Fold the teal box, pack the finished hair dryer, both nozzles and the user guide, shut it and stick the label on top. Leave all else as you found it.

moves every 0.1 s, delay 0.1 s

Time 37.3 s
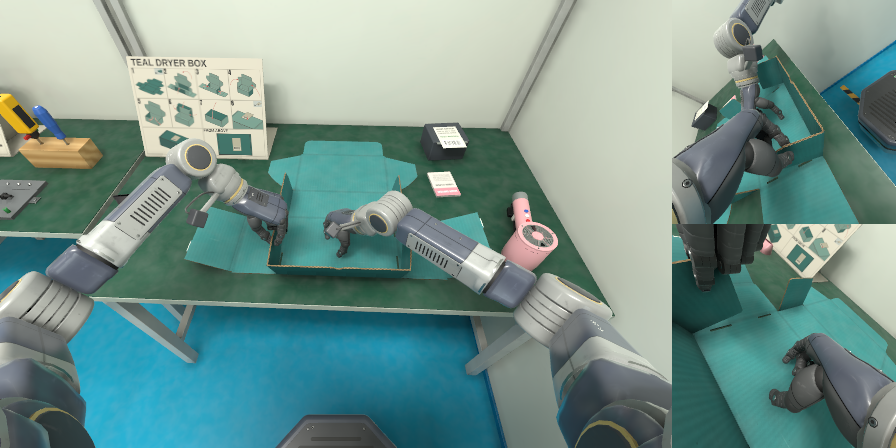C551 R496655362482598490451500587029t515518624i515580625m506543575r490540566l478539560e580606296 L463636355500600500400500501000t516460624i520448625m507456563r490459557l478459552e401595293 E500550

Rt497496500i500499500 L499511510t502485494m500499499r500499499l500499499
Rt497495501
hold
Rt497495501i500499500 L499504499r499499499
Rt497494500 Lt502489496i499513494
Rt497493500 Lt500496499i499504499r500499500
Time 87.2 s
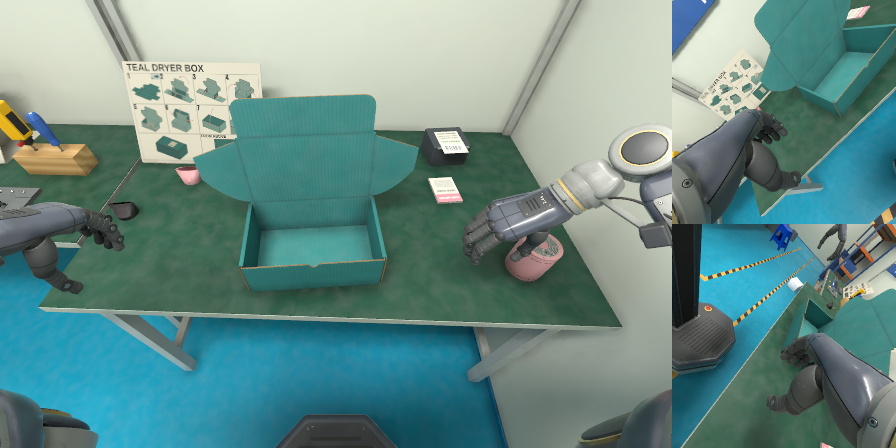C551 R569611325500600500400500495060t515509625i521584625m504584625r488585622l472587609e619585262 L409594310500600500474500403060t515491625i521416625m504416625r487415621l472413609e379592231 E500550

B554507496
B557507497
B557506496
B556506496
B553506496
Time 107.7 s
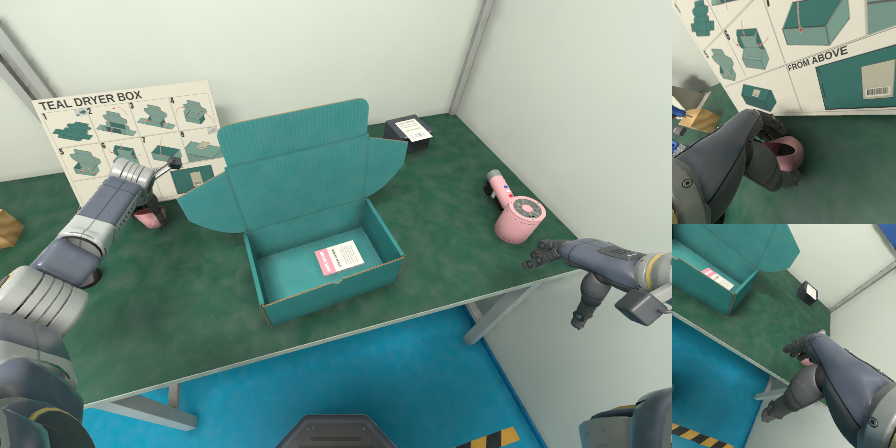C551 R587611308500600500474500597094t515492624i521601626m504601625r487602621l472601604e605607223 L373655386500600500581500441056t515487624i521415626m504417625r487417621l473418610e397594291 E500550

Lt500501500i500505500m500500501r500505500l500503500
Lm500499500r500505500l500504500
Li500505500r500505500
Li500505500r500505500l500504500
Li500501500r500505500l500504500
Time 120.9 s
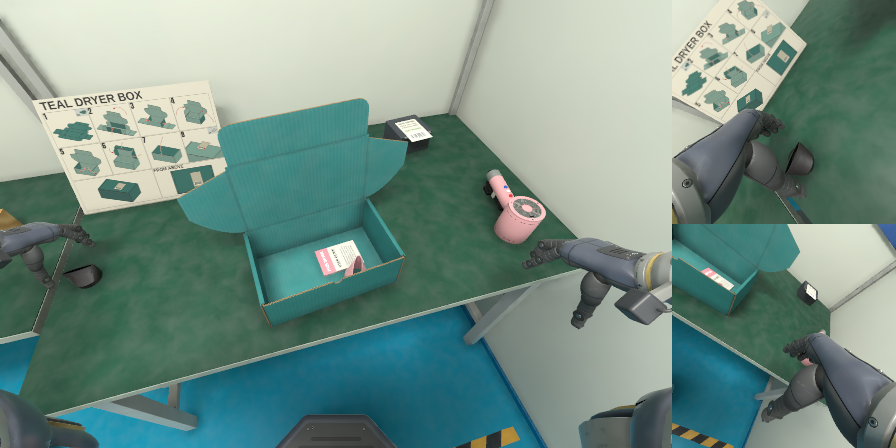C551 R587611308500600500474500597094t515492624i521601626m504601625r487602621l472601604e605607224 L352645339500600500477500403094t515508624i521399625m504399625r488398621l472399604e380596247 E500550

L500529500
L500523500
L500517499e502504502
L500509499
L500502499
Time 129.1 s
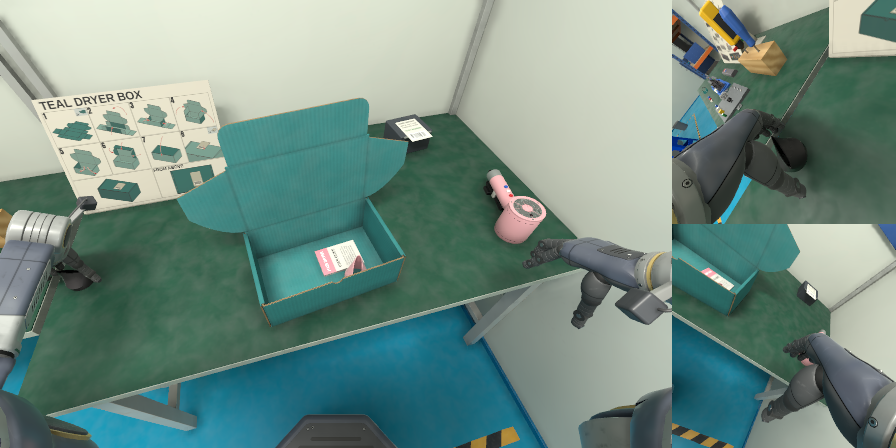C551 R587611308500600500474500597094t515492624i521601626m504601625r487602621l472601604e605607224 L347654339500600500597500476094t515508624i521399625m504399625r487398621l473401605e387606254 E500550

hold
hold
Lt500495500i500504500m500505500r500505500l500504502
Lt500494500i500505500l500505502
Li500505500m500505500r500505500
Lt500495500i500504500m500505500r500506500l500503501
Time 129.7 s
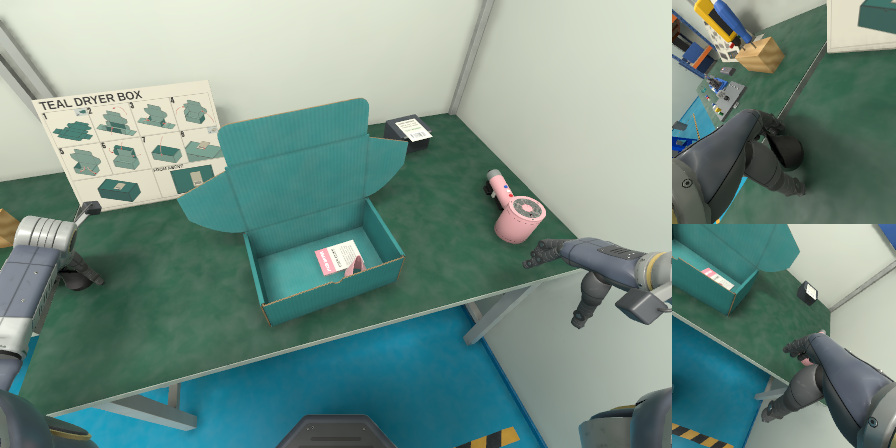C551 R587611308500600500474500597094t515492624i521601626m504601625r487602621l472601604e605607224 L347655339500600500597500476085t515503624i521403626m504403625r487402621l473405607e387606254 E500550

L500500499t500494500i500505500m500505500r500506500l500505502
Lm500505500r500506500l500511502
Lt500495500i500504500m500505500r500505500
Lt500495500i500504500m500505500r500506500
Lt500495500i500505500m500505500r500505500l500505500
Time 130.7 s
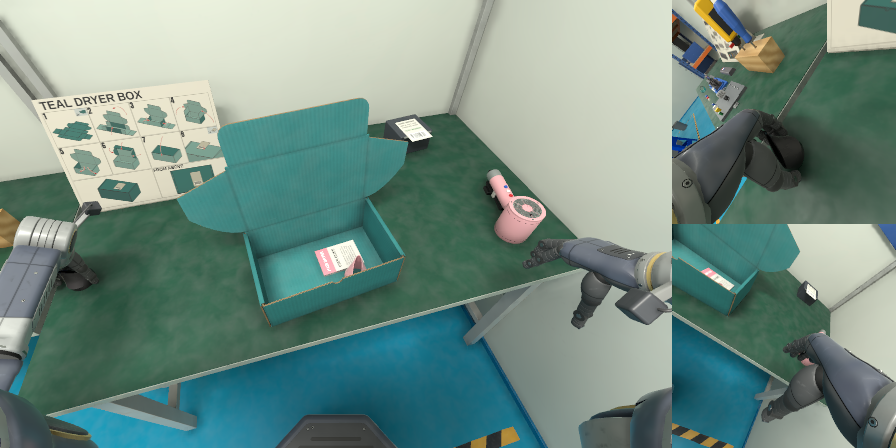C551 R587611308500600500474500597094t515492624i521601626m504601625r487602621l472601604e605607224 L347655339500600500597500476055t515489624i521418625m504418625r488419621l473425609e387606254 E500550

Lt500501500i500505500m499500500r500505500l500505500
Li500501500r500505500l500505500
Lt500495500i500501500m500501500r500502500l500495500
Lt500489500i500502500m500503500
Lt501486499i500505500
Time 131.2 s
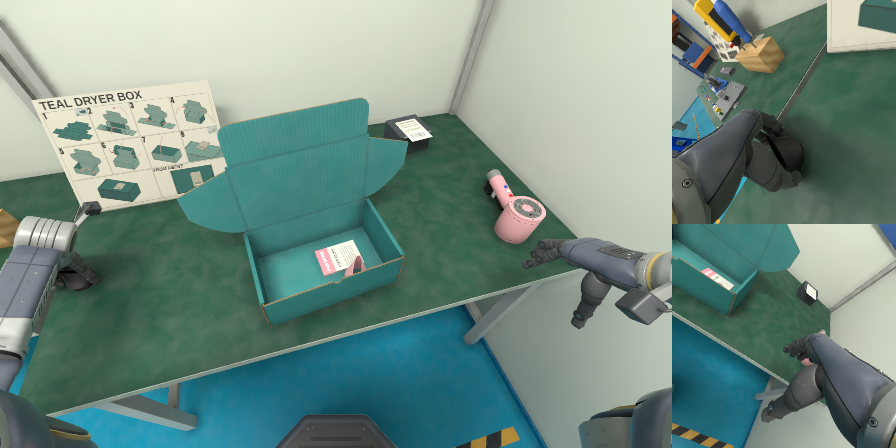C551 R587611308500600500474500597094t515492624i521601626m504601625r487602621l472601604e605607224 L347655339500600500597500476055t515489624i521420626m504418625r488425621l473427609e387606254 E500550

L500498500i500506499m500504499
L500496500t501488499i500508499m500506499r500501500l500501500
L500488499
L501478499e493491500
L501467499r500501500
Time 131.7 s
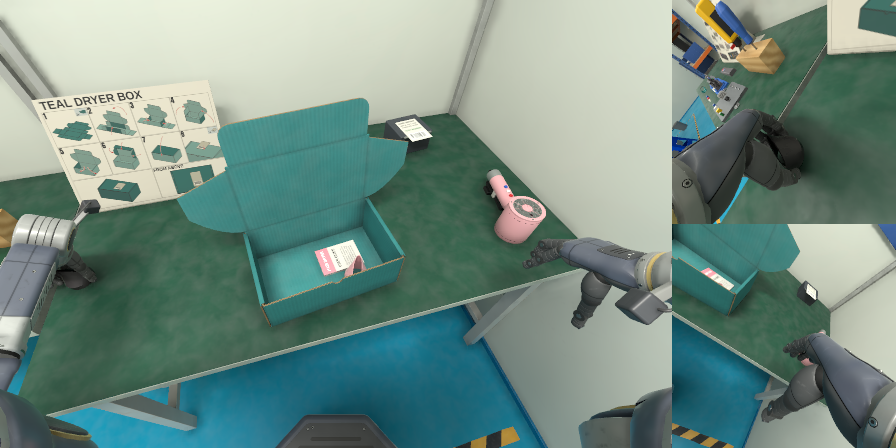C551 R587611308500600500474500597094t515492624i521601626m504601625r487602621l472601604e605607224 L347650339500600501597500476052t516487625i521420625m504419625r488425621l473424609e386604254 E500550

L500463499
L500476499
hold
L501499499
hold
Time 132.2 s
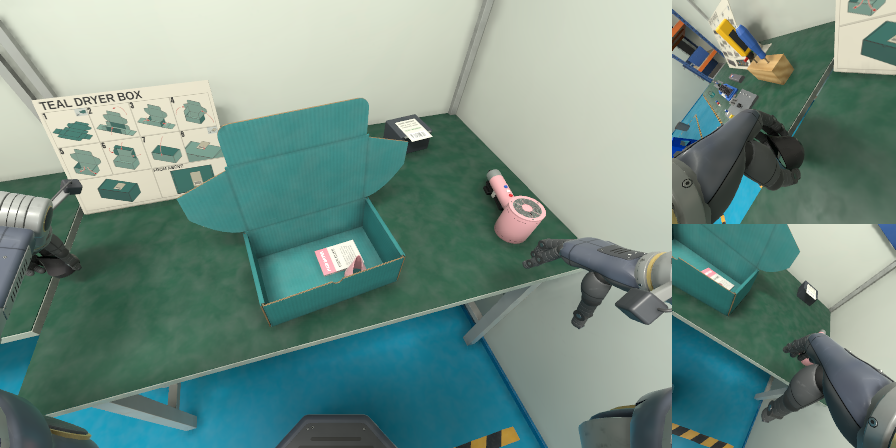C551 R587611308500600500474500597094t515492624i521601626m504601625r487602621l472601604e605607224 L347640339500600500597500476052t516487625i521420625m504419625r488426621l473424609e384601254 E500550

L500495499
L500476499
L502456500500501500500e489481505
L511449499500505500500e488478502
L521452498499510500500e491483499
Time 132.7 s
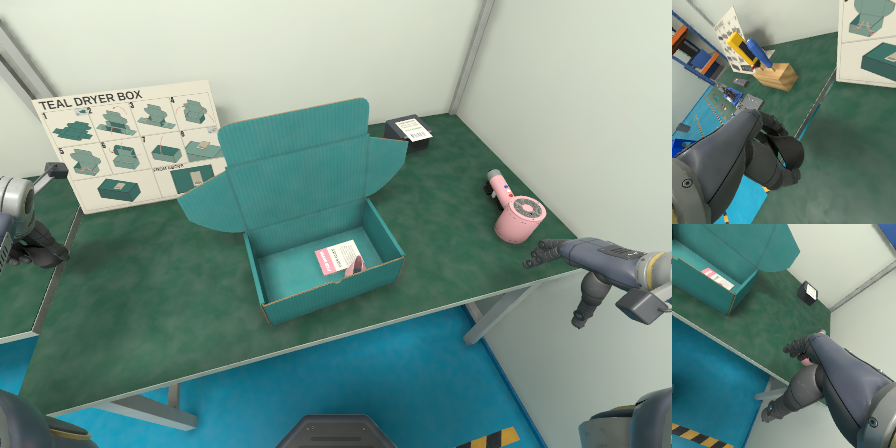C551 R587611308501600500474500597094t515492624i521601626m504601625r487602621l472601604e605607224 L350622339500600500596500470052t516487625i521420625m504419625r488426621l473424609e380595255 E500550

L528462497500514500500t499488498e494489496
L534472497500517500500e496494493
L536477497500519500500e497496494
L537478497500519500500e497495496
L537478497500518500500
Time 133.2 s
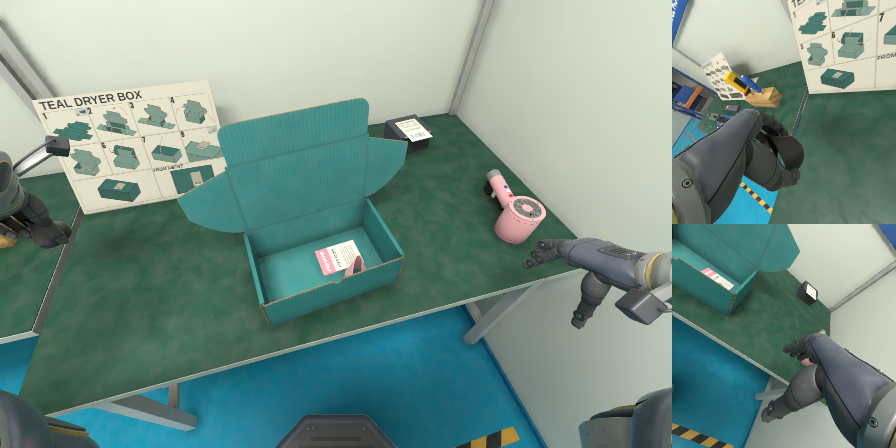C551 R587611308500600500474500597094t515492624i521601626m504601625r487602621l472601604e605607224 L367608338499600500582501443052t515487624i521420625m504419625r488426621l473424609e378591252 E500550

L537479497500518499500
L537479497500519499500
L536478497500519500500
L536478497500519500500e497490506
L537479497500518499500t501488499m501506499e497488508
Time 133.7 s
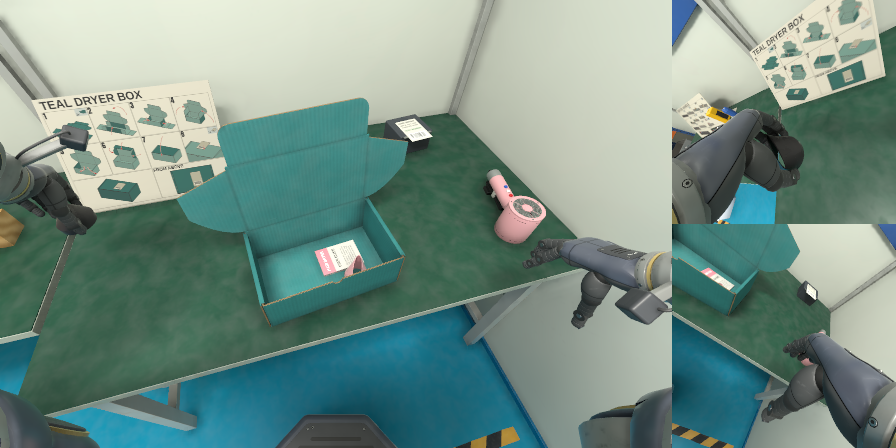C551 R587611308500600500474500597094t515492624i521601626m504601625r487602621l472601604e605607224 L389595336499600500554501416052t515487624i521420625m504419625r488426621l473424609e376588254 E500550

L537479497499518499500
L536479497500519500500
L536480497500519500500
L536482497500518499500e497482511
L537486497500518499500e495479506
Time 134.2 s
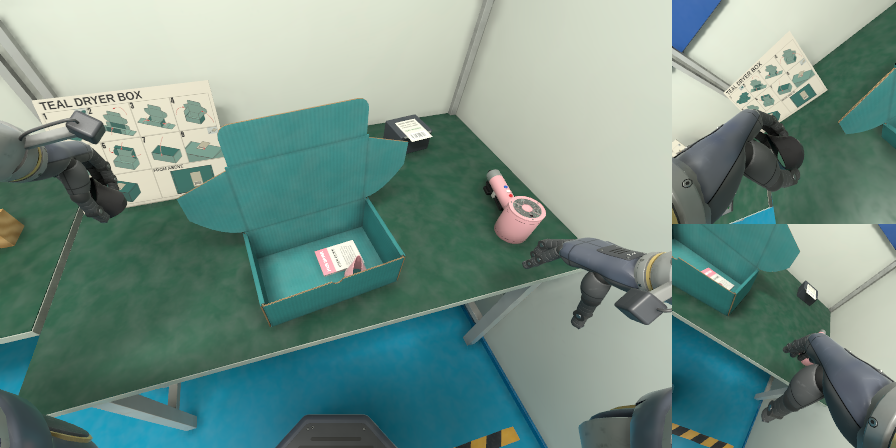C551 R587611308500600500474500597094t515492624i521601626m504601625r487602621l472601604e605607224 L408586335500600500525500403052t515487624i521420625m504419625r488426621l473424609e375581260 E500550

L537491496500518500500e498487509
L536497496500519500500e503497513
L536502497500519499500e505503513
L536507497500518499500
L536512497500518499500
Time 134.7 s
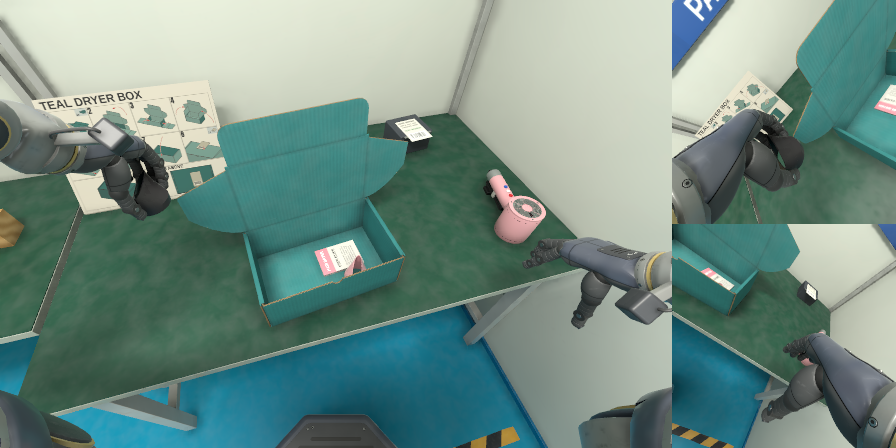C551 R587611308500600500474500597094t515492624i521601626m504601625r487602621l472601604e605607224 L428585334500600500489500401052t515487624i521420625m504419625r488426621l473424609e376579266 E500550

L537517497500519500500t502488499i499507499
L537519497500519500500
L536520497500518499500e508513510
L536520497500518499500e510513511
L536520496500518500500e515519515
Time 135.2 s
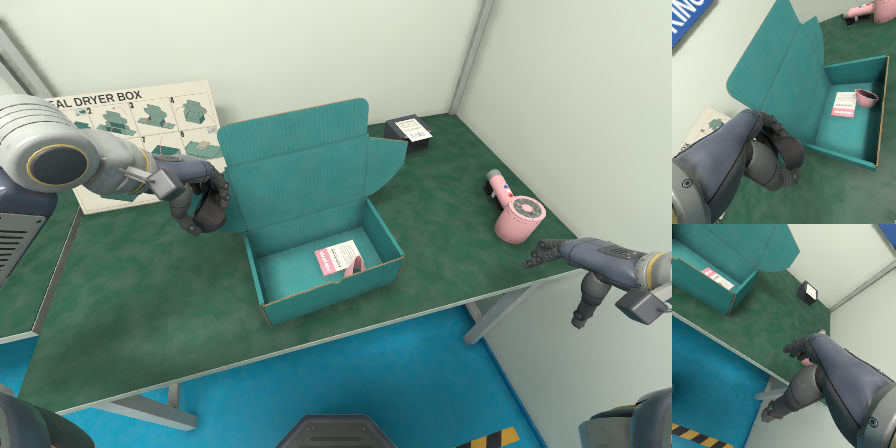C551 R587611308500600500474500597094t515492624i521601626m504601625r487602621l472601604e605607224 L451597333500600500452500412052t516487624i521421625m504419625r488426621l473424609e381586273 E500550

L536520496501518500500e516518515
L536520497501519500500
L536519497500519499500
L536519497500518499500
L536519497500518500500
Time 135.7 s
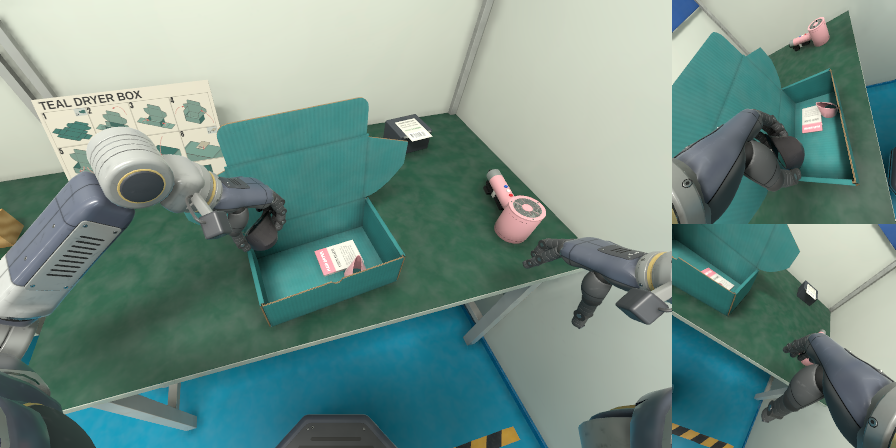C551 R587611308500600500474500597094t515492624i521601626m504601625r487602621l472601604e605607224 L469607332500600500426500432052t516487624i521421625m504419625r488426621l473424609e390594282 E500550

L536520497500518500500t499487499m500505499
L536521497500518499500e516505515
L534524497501517499500
L529528497501516500500
L518535497500510500500
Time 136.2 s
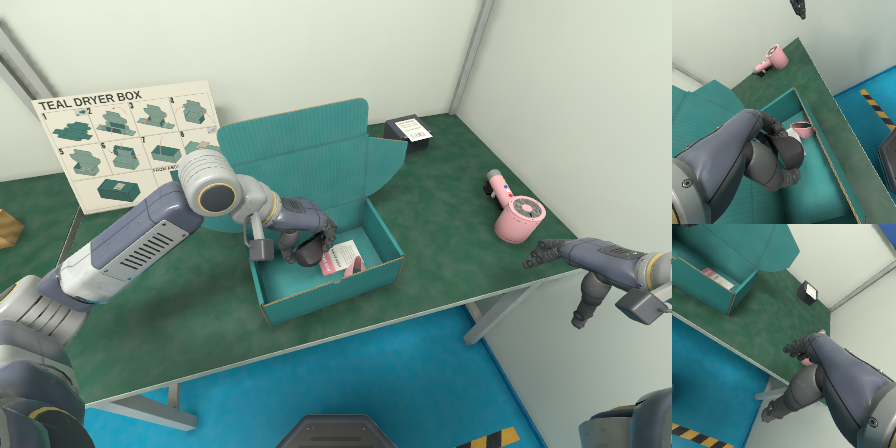C551 R587611308500600500474500597094t515492624i521601626m504601625r487602621l472601604e605607224 L488620330500600500408500461052t515487624i521421625m504419625r488426621l473424609e399598290 E500550

L507541498
L501543499e502521481
L499543499501500499500e501518481
L499541499
L499538499
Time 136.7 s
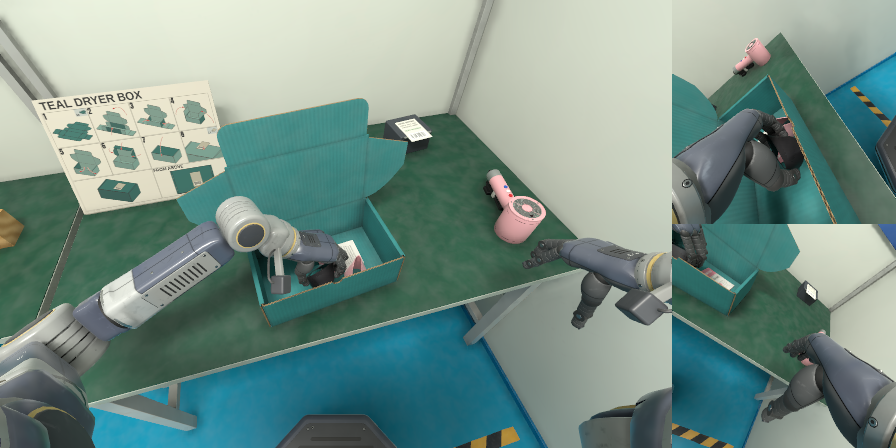C551 R587611308500600500474500597094t515492624i521601626m504601625r487602621l472601604e605607224 L490646330500600500407500464052t515487624i521421625m504419625r488426621l473424609e402609281 E500550

L499529500500500500500
L499519500
L499509499
hold
hold
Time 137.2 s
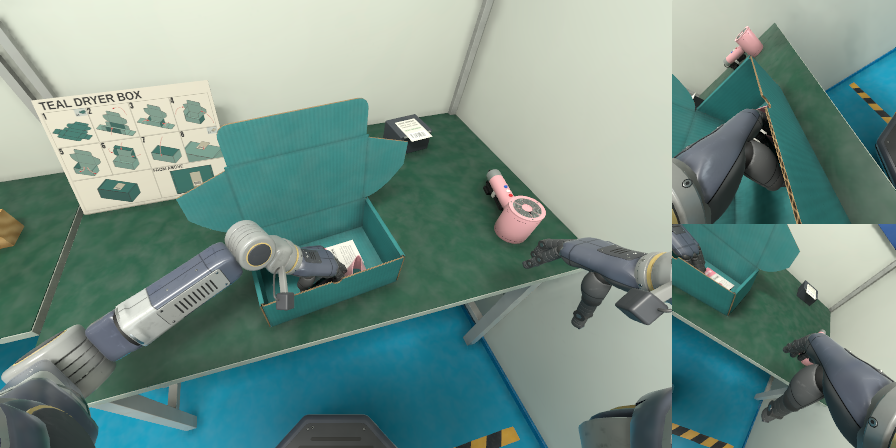C551 R587611308500600500474500597094t515492624i521601626m504601625r487602621l472601604e605607224 L490654330500600500407500464051t515487624i521421625m504419625r488426621l473424609e403612277 E500550

hold
Lt500494500i500503500m500503500r500501500
Lt499500500i500501500m500501500r500501500
Lt500501500i500498500m500498500r500498500l500498500
Lt500502500i500497500m500497500r500496500l500497500
Lt500503500i500496500m500496500r500495500l500495500
Lt500508500i500492500m500493500r500488500l500489500
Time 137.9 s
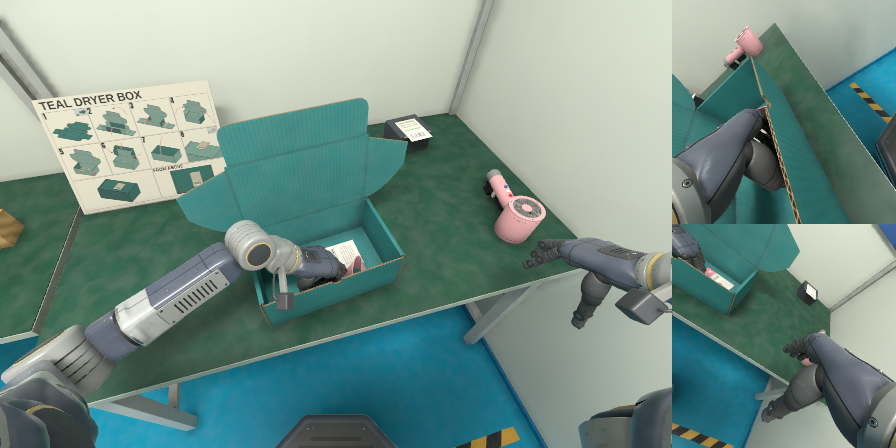C551 R587611308500600500474500597094t515492624i521601626m504601625r487602621l472601604e605607224 L490654330500600500407500464059t515490625i521417625m504415626r487422622l473420609e403612277 E500550

Lt500515500i500485500m500485500r500482501l500484498
Lt500517500i500485501m500484500r500482500l500484496
Lr500487499l500489496
Li500494500r500492499l499493497
hold
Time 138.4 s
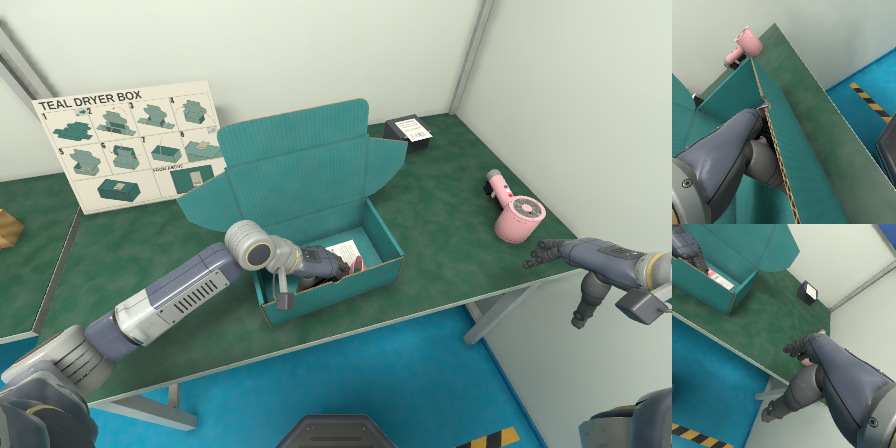C551 R587611308500600500474500597094t515492624i521601626m504601625r487602621l472601604e605607224 L490654330500600500407500464094t515508624i521399626m504399626r487400621l472400605e403612277 E500550

hold
hold
L500499499
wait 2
L499494499
L499485499
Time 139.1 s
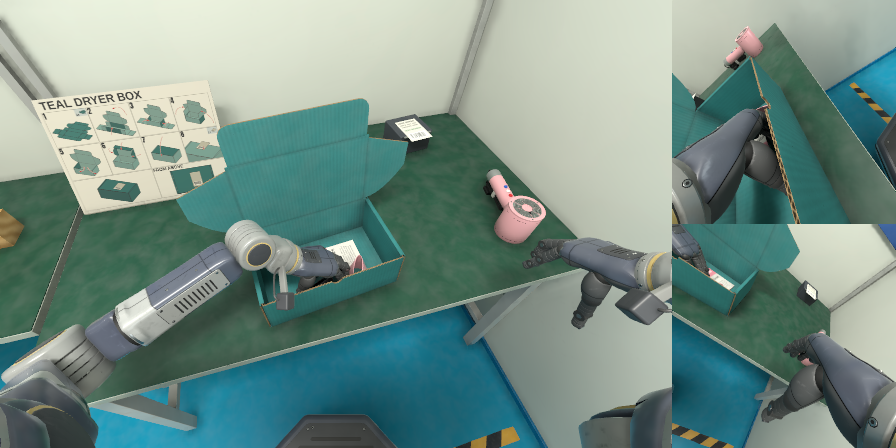C551 R587611308500600500474500597094t515492624i521601626m504601625r487602621l472601604e605607224 L490653330500600500407500464095t515508624i521398626m504399626r487399621l472399604e403612278 E500550

L500475499
L500467500
L500462499e495483517
L499459499e495480518
L499457499e497480518
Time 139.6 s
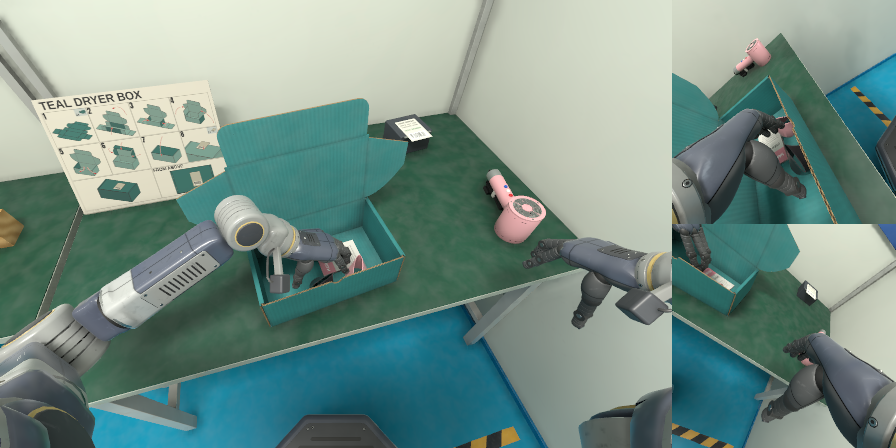C551 R587611308500600500474500597094t515492624i521601626m504601625r487602621l472601604e605607224 L490632330500600500407500463095t515508624i521398626m504399626r487399621l472399604e401605285 E500550

L500457499e499480519
L500468499e500484515
L500485499
hold
hold
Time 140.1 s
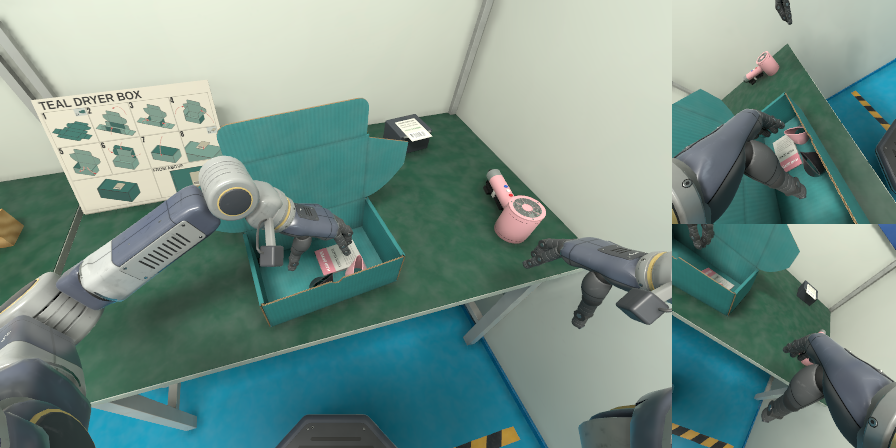C551 R587611308500600500474500597094t515492624i521601626m504601625r487602621l472601604e605607224 L490621330500600500407500464095t515508624i521398626m504399626r487399621l472399604e400598291 E500550

hold
hold
hold
L498501500
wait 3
B499497504
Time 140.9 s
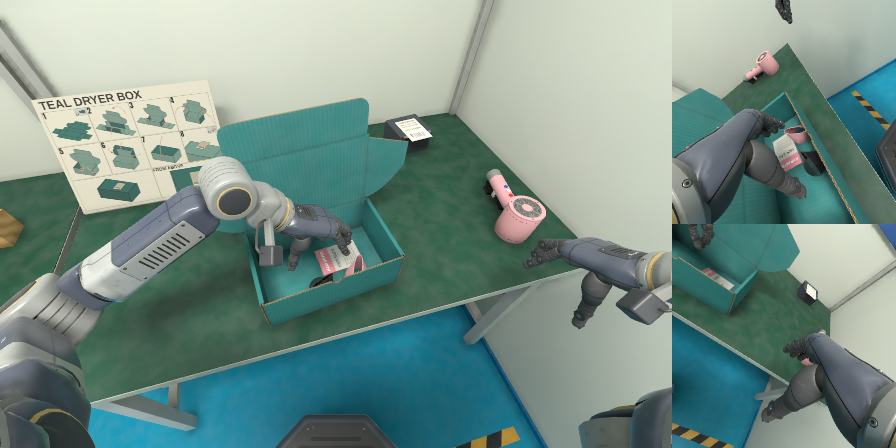C551 R587611308500600500474500597094t515492624i521601626m504601625r487602621l472601604e605607224 L490621330500600500407500464095t515508624i521398626m504399626r487399621l472399604e400598290 E500550

B497488516
B494475532
B491463547
B489455558
B488450565
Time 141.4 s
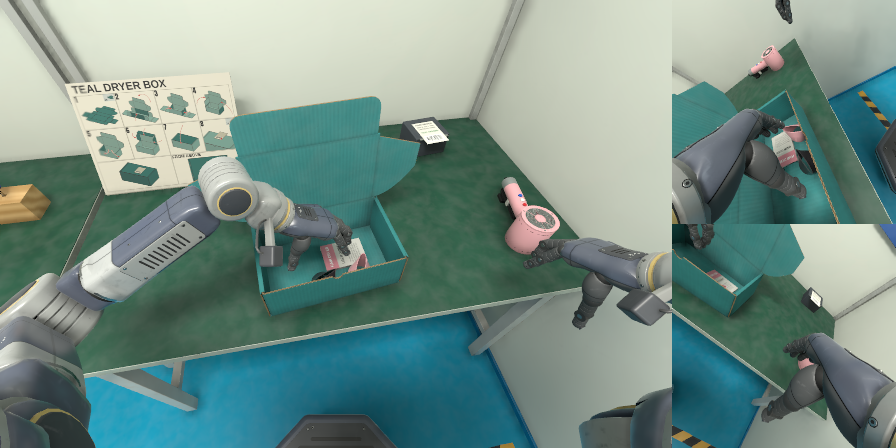C551 R587611308500600500474500597094t515492624i521601626m504601625r487602621l472601604e602607222 L490621330500600500407500464095t515508624i521398626m504399626r487399621l472399604e400598294 E500550

B489449566
B490452562
B491459553
B492469541
B495481526
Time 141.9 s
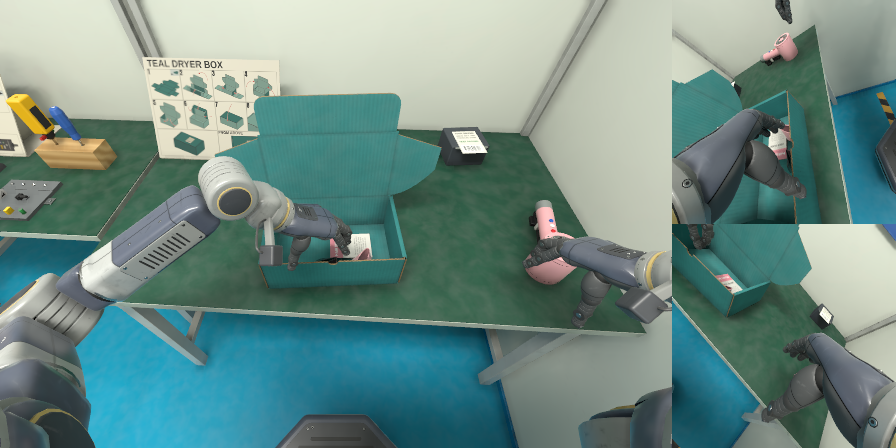C551 R586611308500600500474500597094t515492624i521601626m504601625r487602621l472601604e603607224 L489621331500600500407500464095t515508624i521398626m504399626r487399621l472399604e398598292 E500550

B498493510
hold
hold
hold
hold
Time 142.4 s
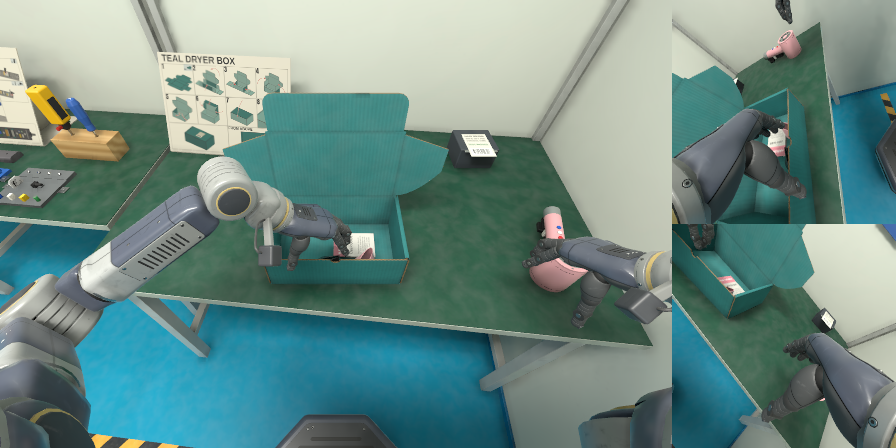C551 R587611308501600500474500597094t515492624i521601626m504601625r487602621l472601604e606607224 L490621330500600500407500463095t515508624i521398626m504399626r487399621l472399604e401598290 E500550

hold
hold
hold
R500499500t500499500i500501500m500502501r500502500l500501499 L496498499
R506501505500497500500t500496498i500505498m500505500r500505500l500504498e499504508 L479490500500499500500
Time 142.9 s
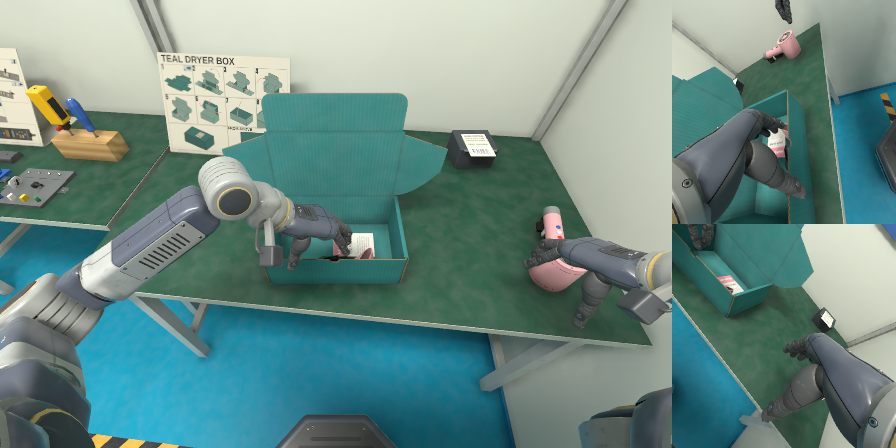C551 R587611308500600500474500597095t515492624i521601626m504602625r487602621l472601604e605607224 L489621330500600500407500464095t515508624i521398626m504399626r487399621l472399604e400598290 E500550

R512503510500495500500e498508516 L462481500500497500500
R513504512500494500500t500497499e498509518 L454478500500497500500
R513504511500493500500i500504499e499507517 L453478500500497500500
R514504512500494500500e502502514 L453477500500497500500
R515504512500494499500e506496510 L453477500500497500500
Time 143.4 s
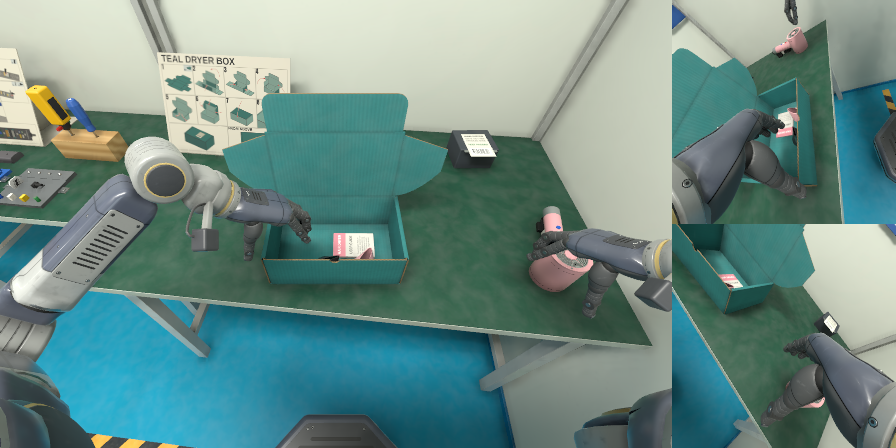C551 R596614316500600500462500593096t515488623i521605624m504606625r487607621l472604602e605610232 L463608331501600500409501458095t515508624i521398626m504398626r487399621l472399604e388595278 E500550

R515504512501494499500e508494508 L453478500499497500500
R514504512501494500500 L454478500499497501500
R515504512500494500500 L454478500500496501500
R515504512500493500500 L453479498500494500500
R514504512500494500500 L454481493500490500500e488491476
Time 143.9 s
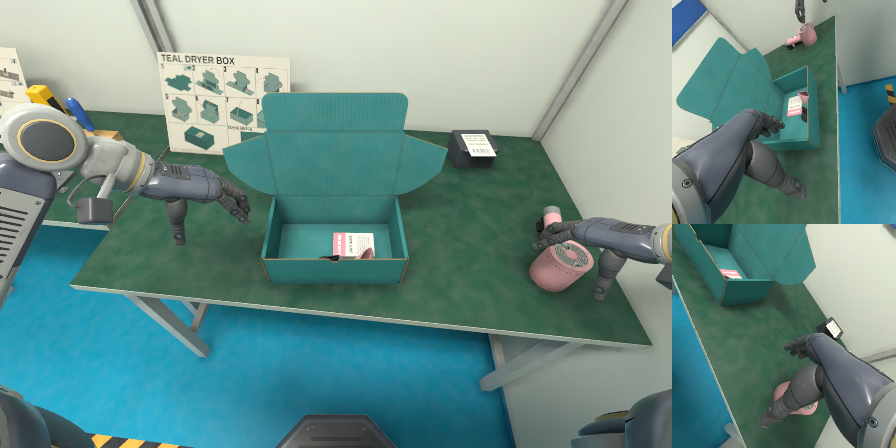C551 R603616322500600500452500588096t515488623i521606624m504606625r487607621l472604602e609606238 L440597331501600500413501451095t515508624i521398626m504398626r487399621l472399604e381590268 E500550

R514504512500494500500 L456484489500486500500e488492472
R515504511501494499500 L463490485500484500500
R515504512501494499500 L472495483500483501500
R514504512500494500500 L478498482499482501500
R514504512500494500500 L482500482499482500500
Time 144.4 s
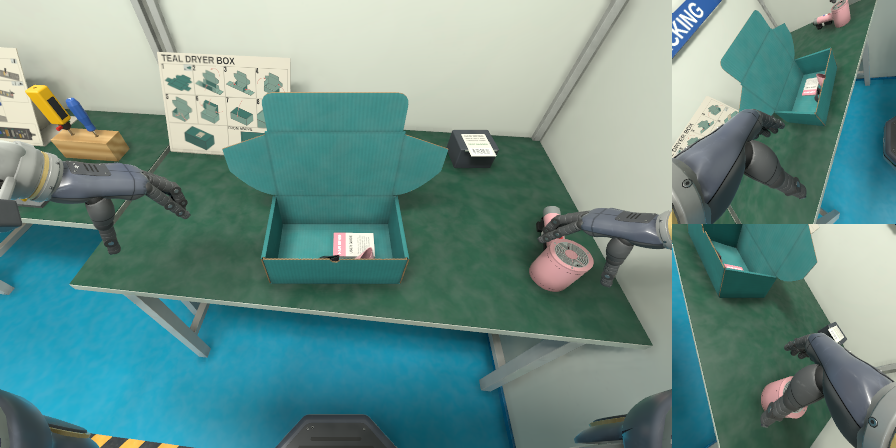C551 R612619330500600500441500581096t515488623i521606624m504606625r487607621l472604602e613602244 L420593322500600500434500425095t515508624i521398626m504398626r487399621l472399604e377590252 E500550

R514504512500494500500 L483500482500483500500
R515504512500494500500 L483500482500483500500
R514504511501494500500 L483501482500482500500e502503473
R513504511501494499500 L483501481500482500500
R513504511500494499500 L483501481500483500500
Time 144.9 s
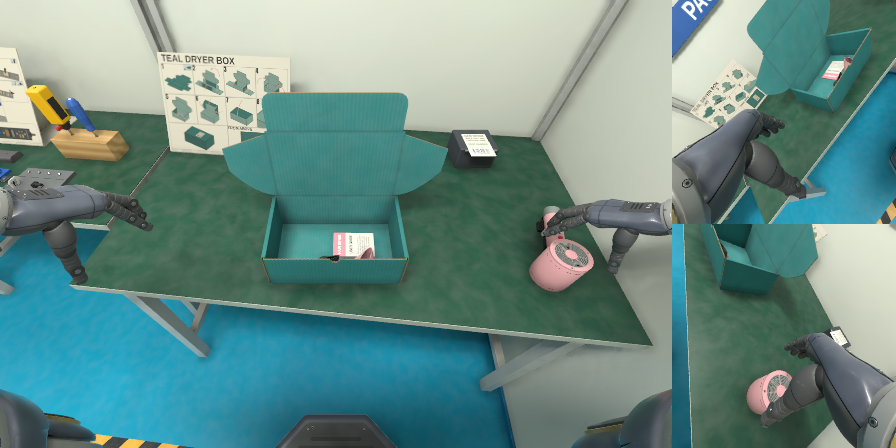C551 R619621337500600500433500574096t515488623i521606624m504606625r487607621l472604602e615597253 L412593313500600501460501408095t515508624i521398626m504398626r487399621l472399604e378593237 E500550

R512503510500495500500 L484501483500484500500
R507501506 L490500490500490501500
R502500501 L497500496
hold
hold
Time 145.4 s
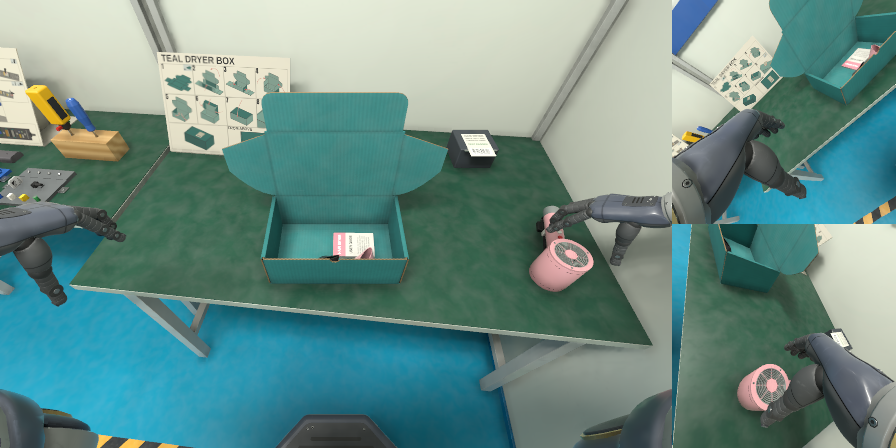C551 R622622340500600500429500571096t515488623i521606624m504606625r487607621l472604602e616594257 L407593309500600501475501403095t515508624i521398626m504398626r487399621l472399604e380595231 E500550

R500499499
hold
R500508499500499500500
R501523499e497506498
R502532499
R502533499
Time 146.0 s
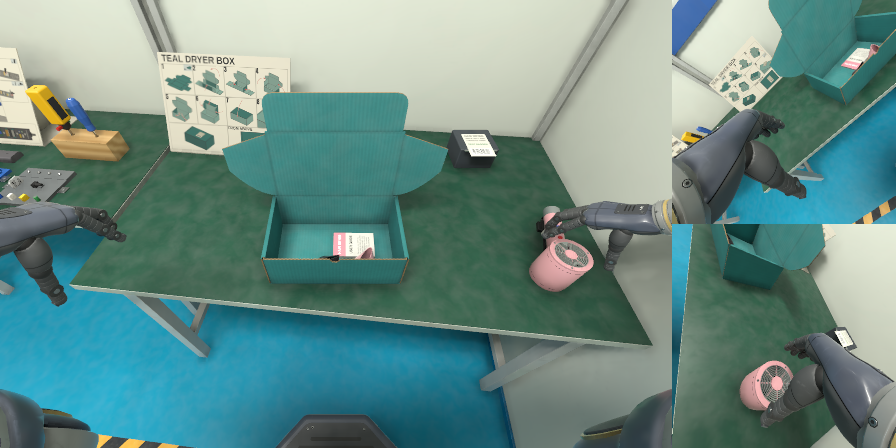C551 R623631340500600500429500570096t515488623i521606624m504606625r487607621l472604602e615597256 L407593309500600501474500403095t515508624i521398626m504398626r487399621l472399604e380595231 E500550

R501529499
R500522499
R500514500
hold
hold
